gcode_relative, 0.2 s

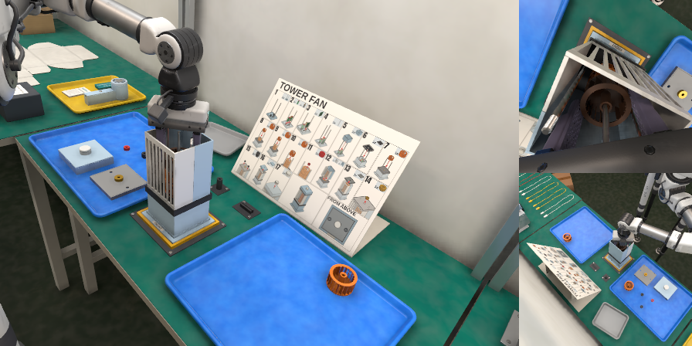R 536 -101 185, 1 0 -100, -49 87 0, 58. Base. Camera 36 -550 607, 74 38 -56, 52 -84 13

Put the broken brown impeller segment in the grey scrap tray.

G91 G1 X0.0 Y0.0 Z0.0 A0.0 B0.0 C0.0 S51.7
